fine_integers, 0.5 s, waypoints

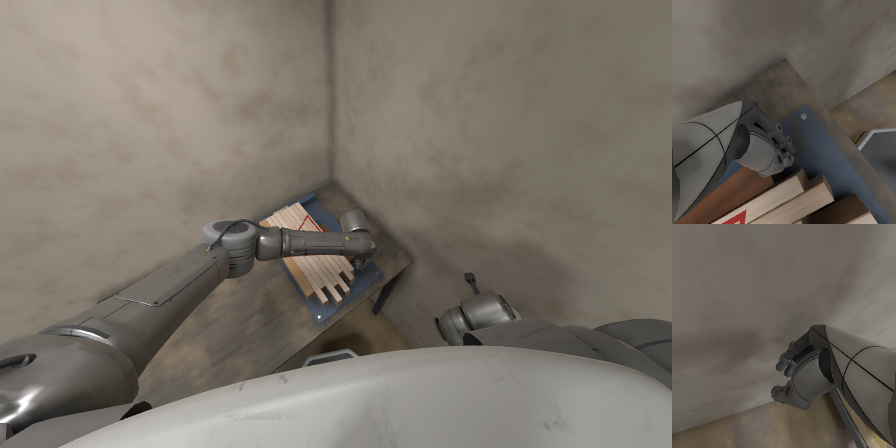R 193 -458 127, 10 -3 -99, -23 -97 1, 23, tips 15 31 134, 25 70 135, 7 70 135, -11 71 131. L 462 -166 30, -27 34 -90, -38 82 42, 0, tips 18 -45 133, 25 -55 136, 6 -54 134, -10 -55 131. Base. Head -10 54. Camera 119 -18 804, 57 -10 -81, -18 -98 0
19285,-45830,12675,30965,-3579,1688,2316,1524,3057,13447,2465,7031,13550,684,6954,13482,-1093,7092,13119,46223,-16602,2992,6570,-28180,-5957,0,1763,-4458,13335,2533,-5526,13550,599,-5409,13440,-1010,-5477,13092,0,0,0,-1799,9495

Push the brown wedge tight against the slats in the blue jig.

19354,-45775,12686,30943,-3575,1649,2316,1575,3058,13451,2462,7024,13548,687,6959,13485,-1090,7087,13121,48523,-15402,3122,6815,-28225,-5975,0,1790,-4785,13317,2447,-5221,13479,661,-5385,13497,-1164,-5552,13085,12,5,5,-1794,9494
